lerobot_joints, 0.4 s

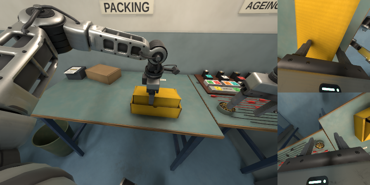R joints 105 53 -89 107 -84 92 -126, 449 -219 153, 17 4 -98, 0 100 4, 66. L joints 115 28 -112 100 -79 75 -8, 467 105 101, 17 4 -99, -96 -24 -17, 80. Torso joints 302. Base. Head 22 38. Camera 119 32 388, 73 29 -62, 37 -93 0
{"right_j1.pos": 104.9, "right_j2.pos": 53.4, "right_j3.pos": -89.0, "right_j4.pos": 107.3, "right_j5.pos": -83.9, "right_j6.pos": 92.0, "right_j7.pos": -125.6, "right_grip.pos": 60, "left_j1.pos": 115.1, "left_j2.pos": 28.1, "left_j3.pos": -112.4, "left_j4.pos": 100.3, "left_j5.pos": -79.4, "left_j6.pos": 75.1, "left_j7.pos": -8.2, "left_grip.pos": 73, "t1.pos": 302.2, "forward.pos": 0.0, "left.pos": 0.0, "turn_left.pos": 0.0, "pan.pos": 21.9, "tilt.pos": 38.1}

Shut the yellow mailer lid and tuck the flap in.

{"right_j1.pos": 105.0, "right_j2.pos": 53.4, "right_j3.pos": -89.0, "right_j4.pos": 107.3, "right_j5.pos": -83.9, "right_j6.pos": 92.1, "right_j7.pos": -125.6, "right_grip.pos": 60, "left_j1.pos": 112.3, "left_j2.pos": 27.7, "left_j3.pos": -111.8, "left_j4.pos": 96.7, "left_j5.pos": -72.9, "left_j6.pos": 76.9, "left_j7.pos": -12.5, "left_grip.pos": 87, "t1.pos": 301.6, "forward.pos": 0.2, "left.pos": 0.0, "turn_left.pos": 0.0, "pan.pos": 21.9, "tilt.pos": 38.1}
